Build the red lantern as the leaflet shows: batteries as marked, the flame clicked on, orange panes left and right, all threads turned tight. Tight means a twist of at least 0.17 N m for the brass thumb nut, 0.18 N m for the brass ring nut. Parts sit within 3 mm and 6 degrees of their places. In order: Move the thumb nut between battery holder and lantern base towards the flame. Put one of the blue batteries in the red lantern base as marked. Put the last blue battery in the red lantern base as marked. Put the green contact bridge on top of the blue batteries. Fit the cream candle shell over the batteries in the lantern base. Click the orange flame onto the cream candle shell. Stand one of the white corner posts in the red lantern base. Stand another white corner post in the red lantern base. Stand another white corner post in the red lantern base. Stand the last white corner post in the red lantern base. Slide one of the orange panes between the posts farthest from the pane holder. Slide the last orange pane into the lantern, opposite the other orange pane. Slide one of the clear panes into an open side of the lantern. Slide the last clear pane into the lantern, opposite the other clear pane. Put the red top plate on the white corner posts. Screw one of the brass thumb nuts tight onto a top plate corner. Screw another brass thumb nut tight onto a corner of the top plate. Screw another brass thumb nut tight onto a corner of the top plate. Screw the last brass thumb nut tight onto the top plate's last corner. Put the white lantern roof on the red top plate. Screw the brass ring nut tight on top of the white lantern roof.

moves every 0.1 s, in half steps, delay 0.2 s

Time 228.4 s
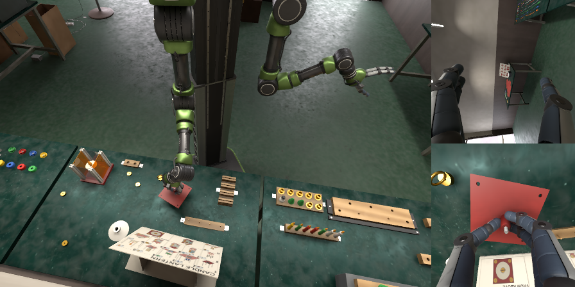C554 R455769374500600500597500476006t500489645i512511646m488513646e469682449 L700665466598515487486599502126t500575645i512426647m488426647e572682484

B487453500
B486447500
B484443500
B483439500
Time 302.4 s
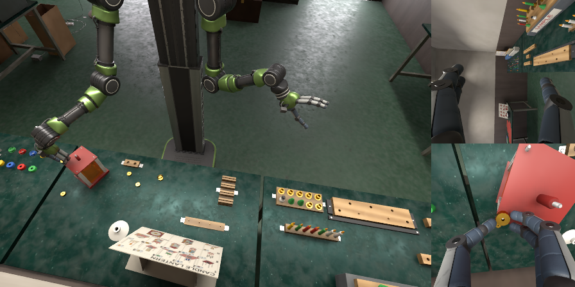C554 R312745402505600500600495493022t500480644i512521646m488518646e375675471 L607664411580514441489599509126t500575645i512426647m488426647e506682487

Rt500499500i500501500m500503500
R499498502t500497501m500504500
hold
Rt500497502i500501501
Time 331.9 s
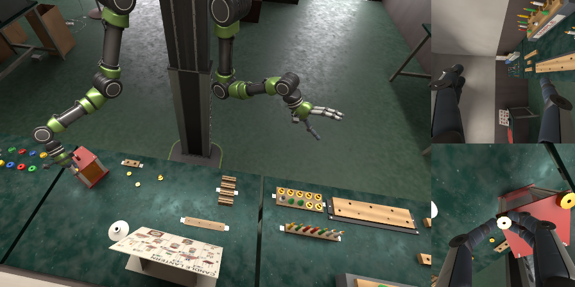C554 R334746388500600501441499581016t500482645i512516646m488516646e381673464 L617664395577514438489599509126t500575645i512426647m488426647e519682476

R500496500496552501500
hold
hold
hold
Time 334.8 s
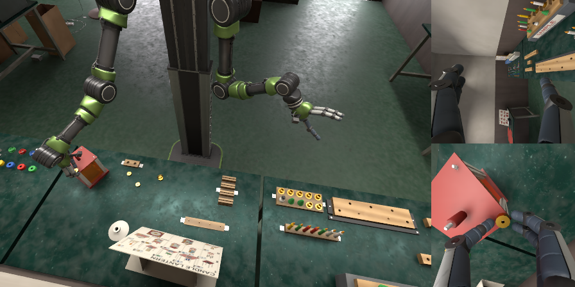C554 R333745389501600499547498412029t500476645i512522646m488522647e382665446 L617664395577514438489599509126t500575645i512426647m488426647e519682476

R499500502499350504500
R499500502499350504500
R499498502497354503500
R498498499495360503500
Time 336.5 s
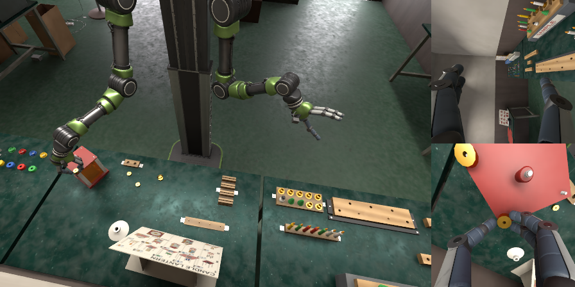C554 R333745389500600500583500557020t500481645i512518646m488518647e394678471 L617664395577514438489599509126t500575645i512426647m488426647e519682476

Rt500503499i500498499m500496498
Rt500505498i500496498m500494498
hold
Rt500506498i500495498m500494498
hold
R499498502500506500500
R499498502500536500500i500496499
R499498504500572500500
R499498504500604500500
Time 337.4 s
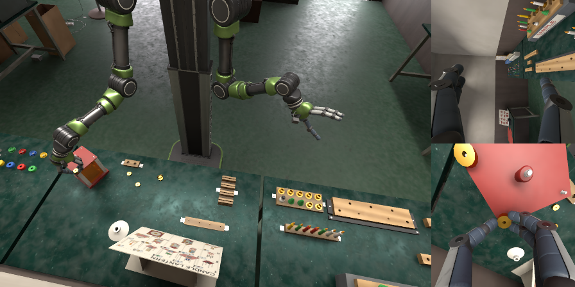C554 R333745389500600500583500555017t500483645i512516646m488516647e394678471 L617664395577514438489599509126t500575645i512426647m488426647e519682476

R499498504500620500500
R499498504500626500500
R499498504499628502500t500506498i500495499
R499498504501630502500i500496499m500495499
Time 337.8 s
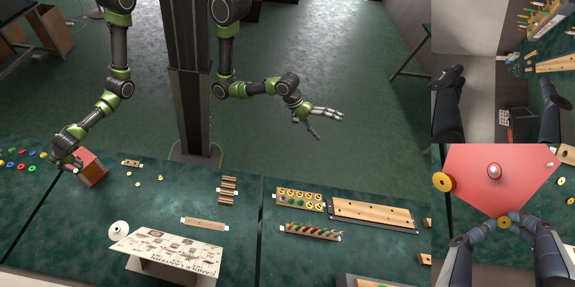C554 R333745389501600500600499505016t500482645i512516646m488516646e392676466 L617664395577514438489599509126t500575645i512426647m488426647e519682476

R499496504501630502500m500494499
R501496504502630501500t500507497i500495498
R501498504502628501500t500508497i500494498m500493498
R501498504502628499500
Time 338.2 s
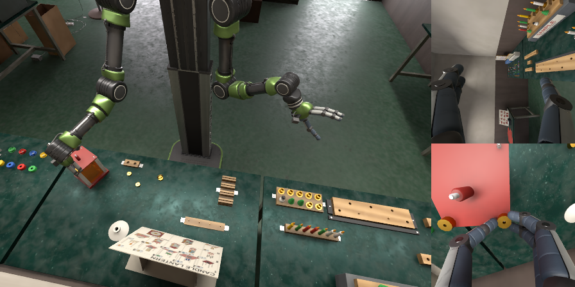C554 R333745389500600499579499439016t500482645i512516646m488516647e387671455 L617664395577514438489599509126t500575645i512426647m488426647e519682476

R501496504502628499500
R501496504501630498500
R501496502501630498500
R503496503501630498500
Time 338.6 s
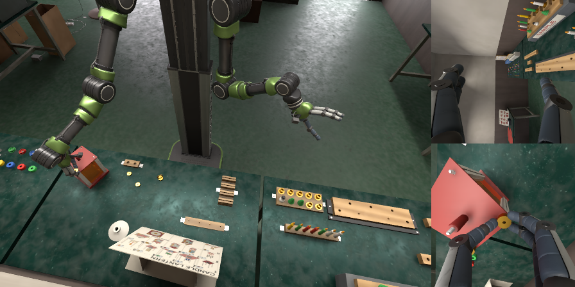C554 R333746389500600499522500402016t500483645i512516646m488516647e380663444 L617664395577514438489599509126t500575645i512426647m488426647e519682476

R503496503501630498500
R503496503501630498500
R502496501499630498500
R502496501499630498500
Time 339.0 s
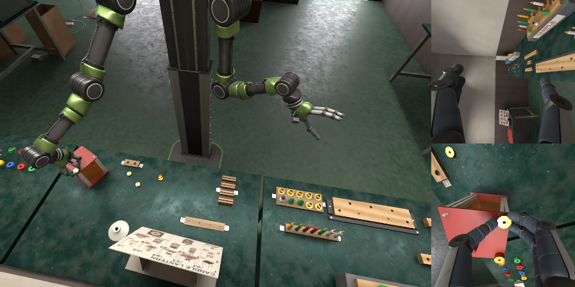C554 R334745389499600500453500412016t500483645i512516646m488516647e371655439 L617664395577514438489599509126t500575645i512426647m488426647e519682476

R502496501499630498500
R502496501498630499500
R502498501498630499500
R500498500496630499500
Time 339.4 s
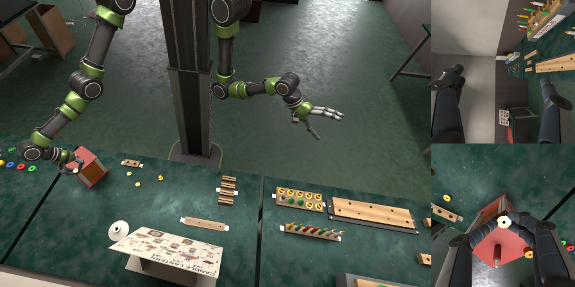C554 R334745389499600501411500455016t500483645i512516646m488515647e368657444 L617664395577514438489599509126t500575645i512426647m488426647e519682476

R501496498496630499500
R500496500496632499500
R501496498496632499500
R498496499496632499500
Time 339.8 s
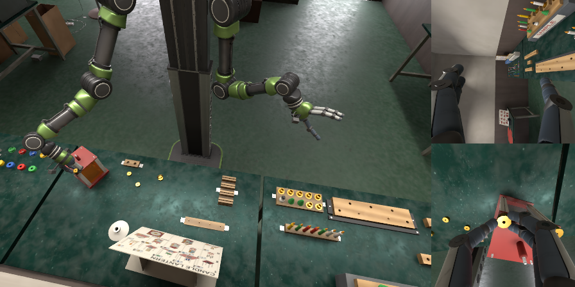C554 R334745389499600501405499531016t500483645i512516646m488515647e373665454 L617664395577514438489599509126t500575645i512426647m488426647e519682476

R498496499496630501500
R498498499496630501500
R498498499495626503500
R498496499495596503500
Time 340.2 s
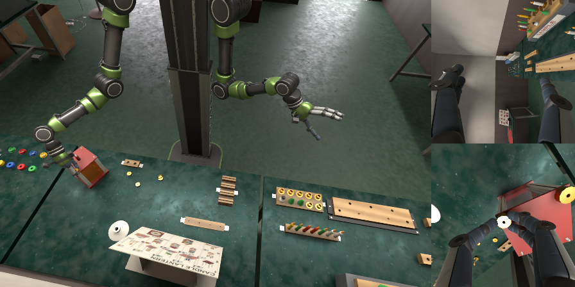C554 R334746389501600502448499585016t500482645i512516646m488515647e381673464 L617664395577514438489599509126t500575645i512426647m488426647e519682476

hold
hold
R499498502498510501500
Rt500505499i500496499m500496499
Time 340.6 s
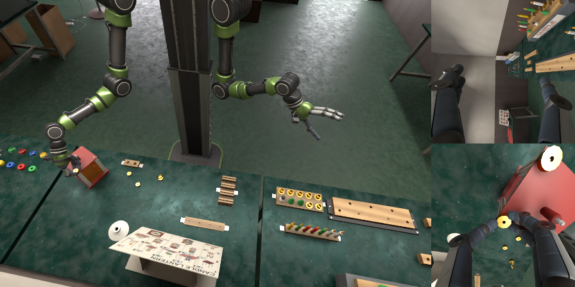C554 R334746388501600501494499600016t500482645i512516646m488515647e388677470 L617664395577514438489599509126t500575645i512426647m488426647e519682476

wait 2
Rt500506498
hold
R499498502t500503499i500498499m500497499
Rt500501500i500499500m500499500
R499498502500478500500t500498500i500501500m500501500
R499496502500436500500t500497500i500503500m500503500
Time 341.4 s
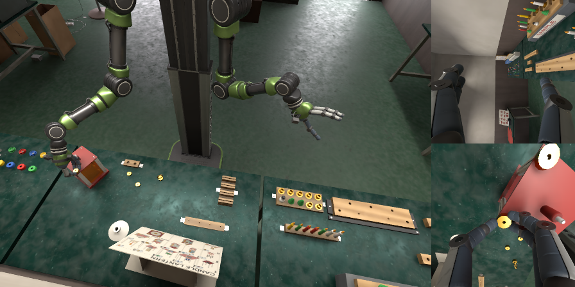C554 R334745388500600500497500600016t500482645i512516646m488516647e388677471 L617664395577514438489599509126t500575645i512426647m488426647e519682476

R499496502500396500500t500496500i500504500m500504500
R499496502500370500500t500495500i500505500m500507500
R501496502498358499500t500497500
R502496501499352498500m500503499
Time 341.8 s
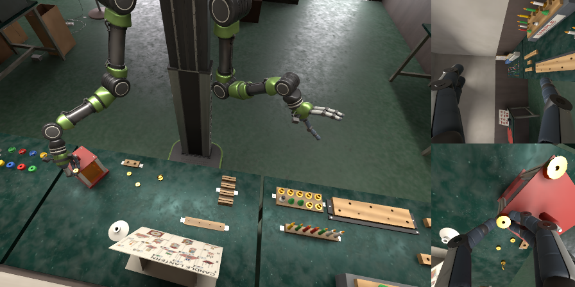C554 R334745389500600501471499596022t500479645i512518647m488518647e385676469 L617664395577514438489599509126t500575645i512426647m488426647e519682476

R503496503499350498500
R503494503501350498500
R503494503501352498500
R503494503503352497500
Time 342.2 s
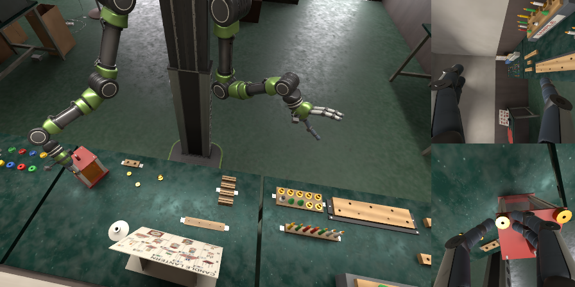C554 R333745389499600500412499547029t500476645i512522647m488523647e376669459 L617664395577514438489599509126t500575645i512426647m488426647e519682476

R503496503503352497500
R503496505502350499500
R503496505502350499500
R503496505502350501500
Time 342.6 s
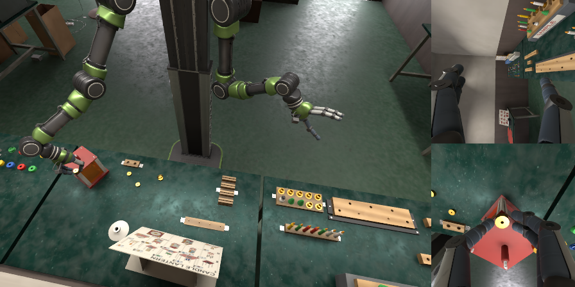C554 R333745389499600499405499469029t500476645i512522647m488523646e369659446 L617664395577514438489599509126t500575645i512426647m488426647e519682476

R503494505504350501500
R503496505504350501500
R501496504503350503500
R499498502501350502500
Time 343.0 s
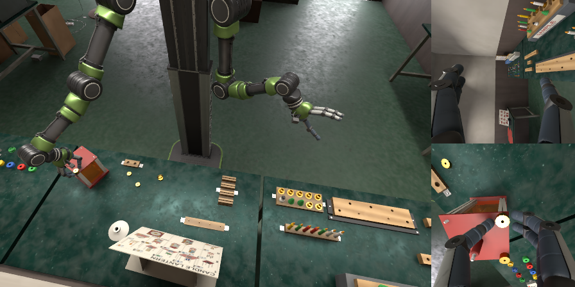C554 R333745389500600498457499410029t500476645i512522647m488523646e371655439 L617664395577514438489599509126t500575645i512426647m488426647e519682476

R499498502501350502500
R499498502501350502500
R499498504501350504500
R499498504501350504500
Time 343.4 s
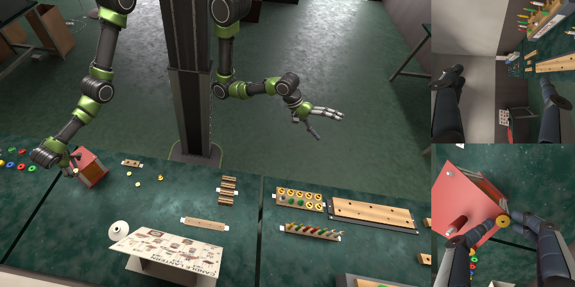C554 R333745389501600499526498404029t500476645i512522647m488523646e380663444 L617664395577514438489599509126t500575645i512426647m488426647e519682476

R499500504499350504500
R499500502499350504500
R499500502497352503500
R500498500497354503500
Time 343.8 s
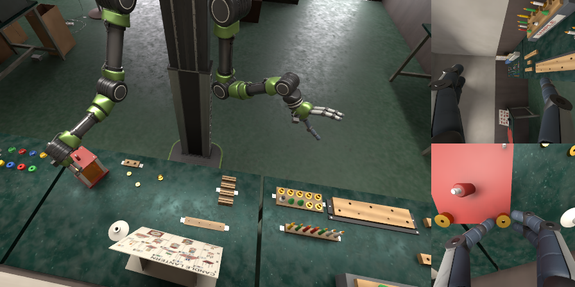C554 R333745389502600500588498453029t500476645i512522647m488523646e388672457 L617664395577514438489599509126t500575645i512426647m488426647e519682476

R498496499495372503500
R496496499495412505500
hold
hold
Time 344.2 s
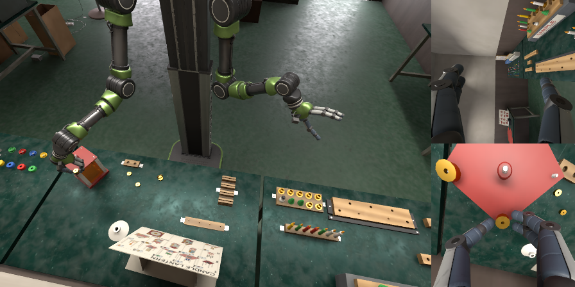C554 R334746389502600502595498531029t500476645i512522647m488523646e393677468 L617664395577514438489599509126t500575645i512426647m488426647e519682476

hold
hold
hold
Rt500505500i500495500m500496500
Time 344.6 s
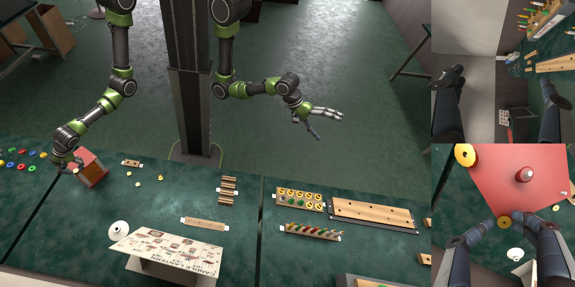C554 R333745389500600500582500557029t500476645i512522647m488523646e394678471 L617664395577514438489599509126t500575645i512426647m488426647e519682476

hold
Rt500505500i500495500m500496500
Rt500505500i500495500m500496500
Rt500505500i500495500m500496500
Rt500501500i500499500m500496500
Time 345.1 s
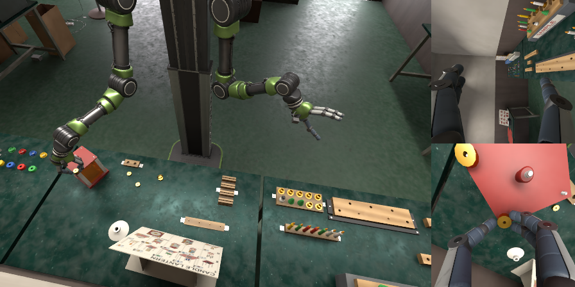C554 R333745389500600500582500557019t500481646i512518647m488519646e394678471 L617664395577514438489599509126t500575645i512426647m488426647e519682476

Rt500502499i500498499m500499500
Rt500506498i500495498m500497499
Rt500508497i500493498m500495498
Ri500494498
Rt500508497i500493498m500495498
hold
R499498502500516500500
R499498502501550498500
R499498502501586498500
R499498502500612500500
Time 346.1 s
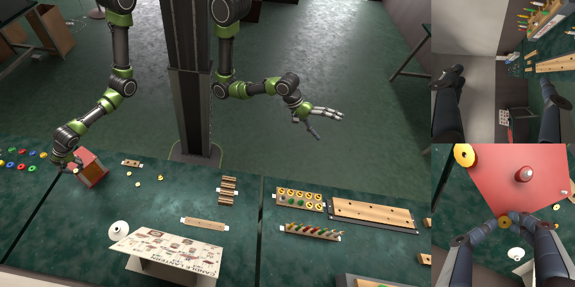C554 R333745389500600500583500555016t500483645i512516647m488517646e394678471 L617664395577514438489599509126t500575645i512426647m488426647e519682476

R499498504499624502500t500509497i500493497m500494498
R499498504501628502500
R499498504501630502500
R501498504501630502500i500493498
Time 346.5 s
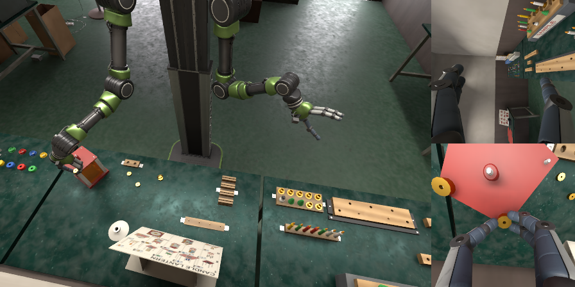C554 R333745389501600500600499507016t500483645i512516647m488517646e392676465 L617664395577514438489599509126t500575645i512426647m488426647e519682476

R501496504502630501500
R501496502502630501500
R501496502502630499500
R501498502502628499500
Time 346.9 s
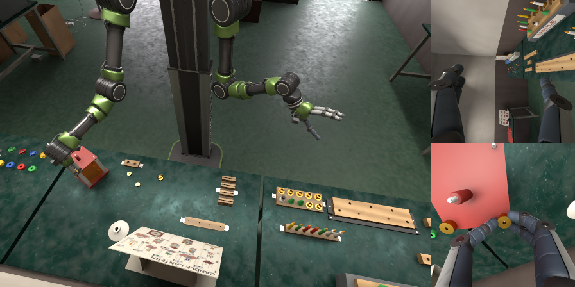C554 R333746389500600499581499441016t500483645i512516646m488517646e387670454 L617664395577514438489599509126t500575645i512426647m488426647e519682476

R501496502502628499500
R501496502502630499500
R501496502501630498500
R501496502501630498500
